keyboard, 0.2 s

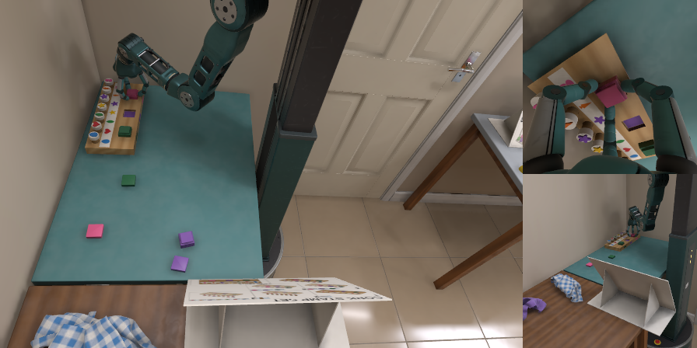R -352 872 1051, 0 100 0, 59 0 -80, 43, tips 0 -30 152, 24 14 152, -27 16 152. Base. Camera 919, 13 77 63, 99 -16 0

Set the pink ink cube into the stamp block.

> r1 z3 thumb 0 -2 0 index 2 1 0 middle -2 1 0
